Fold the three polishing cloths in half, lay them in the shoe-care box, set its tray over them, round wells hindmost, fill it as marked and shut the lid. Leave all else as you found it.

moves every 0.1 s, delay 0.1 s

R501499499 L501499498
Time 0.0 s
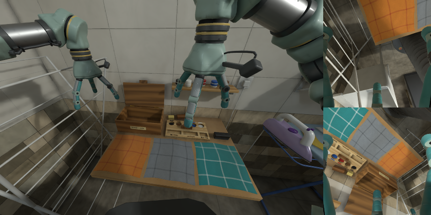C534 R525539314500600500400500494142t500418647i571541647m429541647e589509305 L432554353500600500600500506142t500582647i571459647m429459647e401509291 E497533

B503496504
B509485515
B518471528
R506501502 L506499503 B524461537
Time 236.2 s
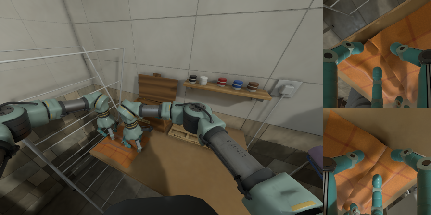C534 R465626346500600500458500409050t500468647i529516647m471517647e532560323 L424626365499600500542500591050t500533646i529484647m471484647e395550303 E497533

R498506499 L502506498
R499504499 L502504499
R500503499t500504500i496498500m504498500 L501502499t500496500i496502500m504502500
R500502499t500505500m505497500 L501501499i495503500m505503500
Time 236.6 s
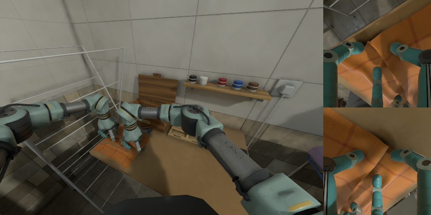C534 R465628346500600500458500409051t500467647i529516647m471517647e531561323 L424629365499600500542500591050t500533646i529484647m471484647e395551303 E497533

Rt500505500i496498500 Lt500495500m505503500
R501501499t500505500i496498500m505497500 L501501499t500496500i495503500m505503500
Rt500505500i496498500m505497500 Lt500496500i495503500m505503500
Rt500505500i496498500m505497500 Lt500496500i495503500m505503500
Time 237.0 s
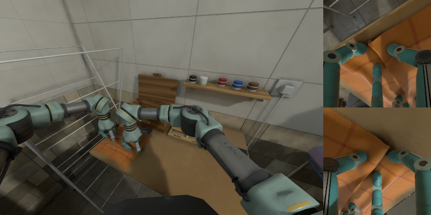C534 R464629346500600500458500409039t500473647i525514647m476514647e530562323 L424629365499600500542500591038t500527646i524486647m476487647e395551303 E497533

R502499500t500505500i495497500m505497500 Lt500496501i495503500m505503500
Rt500505500i495497500m505497500 Lt500496500i495503499m505503499
Rt500505500i495497500m505497500 L502499500t500495500i495503500m505503500
R502500500t500505500i495497500m506497499 Lt500494500i495503500m505503500
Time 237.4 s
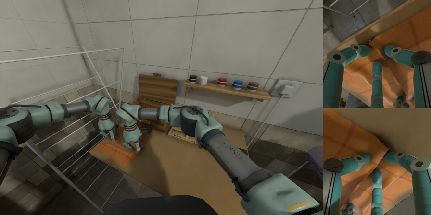C534 R464629346500600500458500409027t500480647i520511647m481511647e530562323 L424629365499600500542500591025t500522647i517490647m483491647e395552303 E497533

Rt500505500i495497500m506496499 Lt500495500i496502500m505502500
R502500500t500505500i495497500m506496499 L502499500t500495500i495503500m505503500
R502500501t500505500i494497499 Lt500494500i495503500m505503500
Rt500505500i498499499m505497500 L501499501t500495500i495503500m505503500
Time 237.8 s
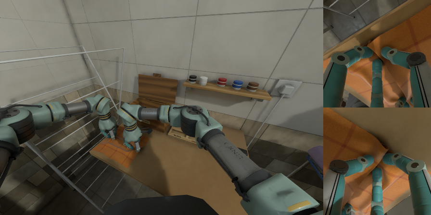C534 R464629346500600500458500409016t500486647i516510648m487507647e530562323 L425629366499600500542500591014t500515647i514492648m488493647e396552304 E497533

R501500501t500505500m504498500 Lt500494500i493504499m506503499
Rt500505500m505498500 L502500501500500499500t500494499i497502498m506503499
R502500500t500506500i500499500m505497500 Lt500494500m507504499
R502500500t500502499m505496499 Lt500494499m503502498
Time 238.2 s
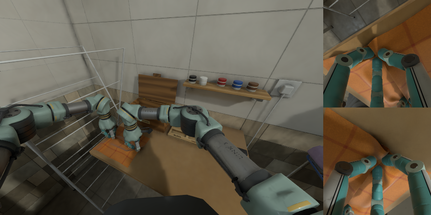C534 R465629347500600500458500409009t500490648i514509647m490507648e530562323 L425629366500600500542500591006t500509647i511493648m491494648e396552304 E497533

Rt500507497i495496498m507494496 L501500500t500498499i497503499m504504498
Rt500517490i482489489m520487486 Lt500488493i484510491m517512489
Rt500526483i472483479m530481474 Lt500479486i473517481m528518478
Rt500528481i472483477m532479470 Lt500473481i468519472m535521468
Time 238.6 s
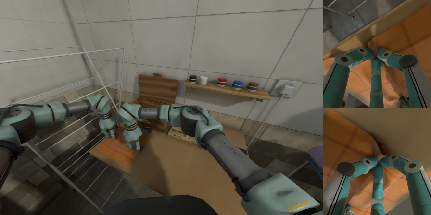C534 R465629347500600500458500409002t500493647i507506644m493507647e531562323 L425629367501600500542500591003t500508647i509495646m492495648e397552304 E497533

Rt500526482i477485480 Li469518473m534520469
Rm531478472 L499501498
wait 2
R501498498 L499499498
R501496498 L499497498
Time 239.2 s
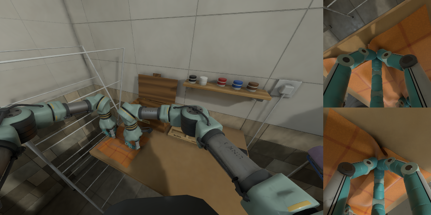C534 R465629347500600500458500409000t500494646i504505643m493508647e530562323 L425629367501600500542499591001t500508647i508495646m493495647e396552304 E497533

R501493498 L499494498
R502491498i481486482 L499490498
R502488498 L500487499
R502486498i480486482 L500486499
